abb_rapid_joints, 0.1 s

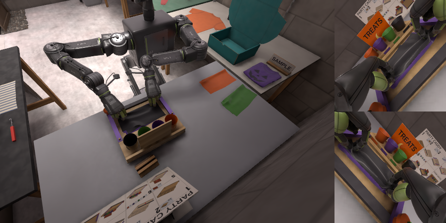R joints 71 103 -72 128 79 -43 16, 388 -388 40, 14 -1 -99, 96 26 14, 0, tips 16 43 122, 23 57 125, 6 56 124, -10 43 56, -22 42 51. L joints 93 -13 -92 95 48 -91 92, 392 -205 38, 14 0 -99, -95 29 -13, 0, tips 17 -44 121, 23 -58 124, 6 -58 124, -10 -43 56, -22 -42 51. Torso joints 237. Base. Camera 874 -416 725, -47 30 -83, 53 85 1
T_ROB_R: MoveAbsJ [70.6,103.1,-72.4,128.0,78.9,-43.1,15.7], vmax, fine, tool0;
T_ROB_R: g_MoveTo 0.0;
T_ROB_R: Set_thumb [16.2,42.7,122.4];
T_ROB_R: Set_index [23.2,57.2,125.2];
T_ROB_R: Set_middle [6.4,56.0,123.7];
T_ROB_R: Set_ring [-10.2,42.8,56.0];
T_ROB_R: Set_little [-21.9,41.7,51.2];
T_ROB_L: MoveAbsJ [93.2,-13.4,-91.8,95.1,48.3,-90.7,91.6], vmax, fine, tool0;
T_ROB_L: g_MoveTo 0.0;
T_ROB_L: Set_thumb [16.8,-43.7,121.3];
T_ROB_L: Set_index [23.5,-58.2,124.0];
T_ROB_L: Set_middle [6.4,-58.4,123.6];
T_ROB_L: Set_ring [-10.1,-43.1,55.9];
T_ROB_L: Set_little [-22.0,-41.7,50.9];
Set_torso [237.1];
Set_base [0.0,0.0,0.0];

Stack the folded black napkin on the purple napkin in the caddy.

T_ROB_R: MoveAbsJ [70.7,103.1,-72.3,128.0,79.0,-43.2,15.7], vmax, fine, tool0;
T_ROB_R: g_MoveTo 2.5;
T_ROB_R: Set_thumb [15.3,36.7,123.5];
T_ROB_R: Set_index [23.2,60.2,125.2];
T_ROB_R: Set_middle [6.4,60.0,124.7];
T_ROB_R: Set_ring [-10.2,41.7,60.0];
T_ROB_R: Set_little [-20.9,38.7,54.2];
T_ROB_L: MoveAbsJ [93.4,-13.4,-91.7,95.1,48.4,-90.8,91.6], vmax, fine, tool0;
T_ROB_L: g_MoveTo 7.0;
T_ROB_L: Set_thumb [15.9,-34.7,123.3];
T_ROB_L: Set_index [23.5,-62.2,125.0];
T_ROB_L: Set_middle [6.4,-62.4,124.6];
T_ROB_L: Set_ring [-10.1,-42.1,59.9];
T_ROB_L: Set_little [-22.0,-40.7,53.9];
